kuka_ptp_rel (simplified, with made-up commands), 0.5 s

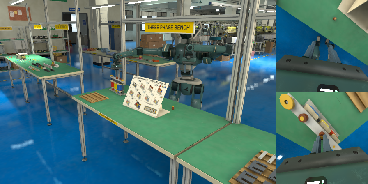R joints 67 88 -74 65 -88 84 125, 342 -677 989, 0 0 -100, 52 -85 0, 9. L joints 107 36 -93 106 -75 93 -110, 420 123 1124, 0 0 -100, 0 -100 0, 43. Torso joints 460. Base. Camera 2178 600 1506, -83 -46 -30, -48 88 0

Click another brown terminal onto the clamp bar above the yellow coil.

R: PTP_REL {A1 -1.70, A2 -0.97, A3 -1.06, A4 -1.49, A5 1.13, A6 -2.44, A7 -0.73}
R: GRIP(1.1)
L: PTP_REL {A1 -0.01, A2 -0.60, A3 -0.04, A4 -0.54, A5 0.04, A6 0.11, A7 0.05}
